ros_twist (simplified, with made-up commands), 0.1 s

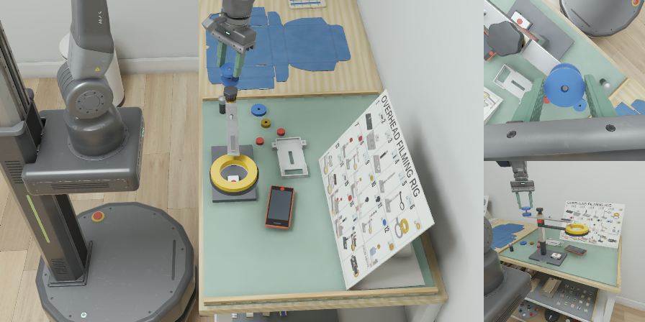R 423 59 306, -14 -14 -98, -71 70 0, 47. Base. Camera 411 -1125 1285, 2 66 -75, 100 -4 -1

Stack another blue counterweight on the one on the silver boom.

twist: {linear: {x: 0.004, y: 0.002, z: -0.062}, angular: {x: 0.00, y: 0.00, z: 0.00}}
gripper: {position: 0.037}
cmd_vel: {linear: {x: 0.000, y: 0.000}, angular: {z: 0.00}}
